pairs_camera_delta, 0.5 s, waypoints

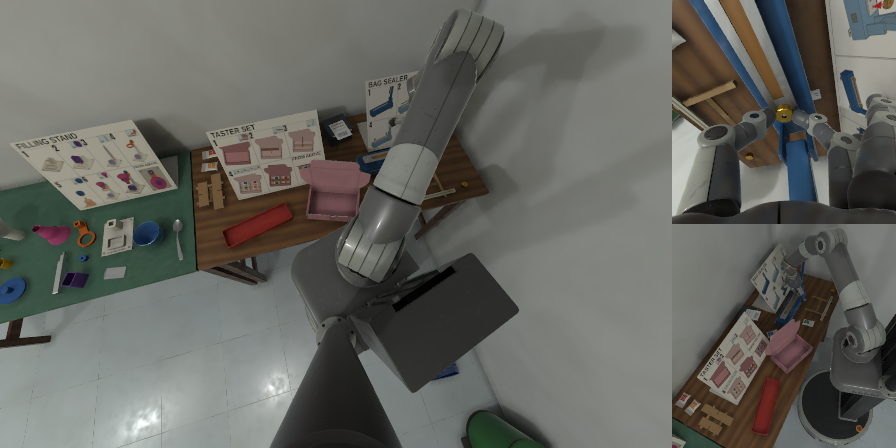R 343 -353 1006, 20 39 90, 16 -92 36, 20, tips 0 -22 175, 30 109 169, 0 21 177, -30 109 169. Camera 912, 0 -36 -93

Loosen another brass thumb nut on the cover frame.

position x=+0 y=+2 z=-1 rotation rx=+0.2 ry=-21.1 rz=-54.8 grip=-15 thumb thumb_x=+0 thumb_y=+6 thumb_z=-2 index index_x=+0 index_y=-10 index_z=+6 middle middle_x=+0 middle_y=-13 middle_z=-4 ring ring_x=+0 ring_y=-8 ring_z=+5
